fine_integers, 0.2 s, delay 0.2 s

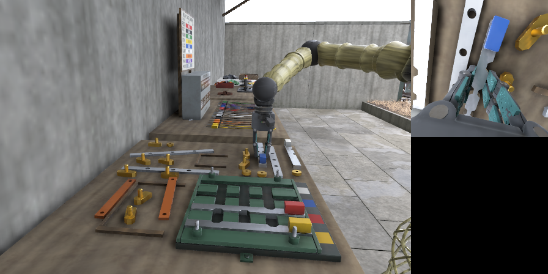R 557 -386 26, 0 0 -100, 97 -25 0, 26. Base. Camera 907 664 373, -13 -96 -26, -99 13 1
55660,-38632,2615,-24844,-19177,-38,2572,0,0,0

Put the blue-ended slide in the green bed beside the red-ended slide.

55833,-38255,5656,-24746,-19269,-19,0,10,0,-1
